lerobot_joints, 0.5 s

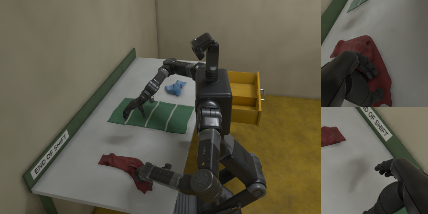R joints 75 48 -84 125 40 -70 65, 446 -112 931, 9 3 -100, 95 30 9, 96, tips 15 -12 123, 21 106 124, 4 106 125, -12 106 122, -28 104 102. L joints 5 80 -32 118 94 -38 -43, 322 291 816, 2 -3 -100, -47 88 -4, 27, tips 16 -28 123, 21 -69 124, 4 -71 125, -13 -67 122, -28 -69 109. Torso joints 300. Base. Camera 101 1240 1932, 11 -82 -56, -99 -10 -5
{"right_j1.pos": 75.1, "right_j2.pos": 48.2, "right_j3.pos": -83.8, "right_j4.pos": 125.3, "right_j5.pos": 39.6, "right_j6.pos": -70.4, "right_j7.pos": 65.2, "right_grip.pos": 100, "right_thumb_x.pos": 14.9, "right_thumb_y.pos": -11.8, "right_thumb_z.pos": 122.9, "right_index_x.pos": 21.2, "right_index_y.pos": 105.9, "right_index_z.pos": 124.1, "right_middle_x.pos": 3.7, "right_middle_y.pos": 106.1, "right_middle_z.pos": 125.4, "right_ring_x.pos": -12.5, "right_ring_y.pos": 106.3, "right_ring_z.pos": 121.8, "right_little_x.pos": -27.7, "right_little_y.pos": 103.9, "right_little_z.pos": 102.5, "left_j1.pos": 5.1, "left_j2.pos": 80.2, "left_j3.pos": -31.5, "left_j4.pos": 118.5, "left_j5.pos": 93.8, "left_j6.pos": -37.7, "left_j7.pos": -43.0, "left_grip.pos": 28, "left_thumb_x.pos": 15.6, "left_thumb_y.pos": -27.6, "left_thumb_z.pos": 122.9, "left_index_x.pos": 21.0, "left_index_y.pos": -69.1, "left_index_z.pos": 124.3, "left_middle_x.pos": 3.9, "left_middle_y.pos": -70.6, "left_middle_z.pos": 124.6, "left_ring_x.pos": -12.7, "left_ring_y.pos": -67.3, "left_ring_z.pos": 122.0, "left_little_x.pos": -27.5, "left_little_y.pos": -69.0, "left_little_z.pos": 108.9, "t1.pos": 300.4, "forward.pos": 0.0, "left.pos": 0.0, "turn_left.pos": 0.0}

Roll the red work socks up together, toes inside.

{"right_j1.pos": 75.2, "right_j2.pos": 48.1, "right_j3.pos": -83.8, "right_j4.pos": 125.2, "right_j5.pos": 39.6, "right_j6.pos": -70.4, "right_j7.pos": 65.2, "right_grip.pos": 100, "right_thumb_x.pos": 15.0, "right_thumb_y.pos": -12.0, "right_thumb_z.pos": 122.9, "right_index_x.pos": 21.1, "right_index_y.pos": 106.0, "right_index_z.pos": 124.5, "right_middle_x.pos": 3.8, "right_middle_y.pos": 106.7, "right_middle_z.pos": 125.2, "right_ring_x.pos": -12.4, "right_ring_y.pos": 106.5, "right_ring_z.pos": 121.8, "right_little_x.pos": -27.7, "right_little_y.pos": 104.4, "right_little_z.pos": 102.5, "left_j1.pos": 4.9, "left_j2.pos": 79.5, "left_j3.pos": -31.9, "left_j4.pos": 117.9, "left_j5.pos": 93.3, "left_j6.pos": -37.5, "left_j7.pos": -43.5, "left_grip.pos": 0, "left_thumb_x.pos": 16.7, "left_thumb_y.pos": -45.4, "left_thumb_z.pos": 118.1, "left_index_x.pos": 21.0, "left_index_y.pos": -56.7, "left_index_z.pos": 122.5, "left_middle_x.pos": 3.9, "left_middle_y.pos": -61.9, "left_middle_z.pos": 123.6, "left_ring_x.pos": -12.7, "left_ring_y.pos": -62.5, "left_ring_z.pos": 122.0, "left_little_x.pos": -27.7, "left_little_y.pos": -64.6, "left_little_z.pos": 109.4, "t1.pos": 300.4, "forward.pos": -0.1, "left.pos": 0.0, "turn_left.pos": 0.0}
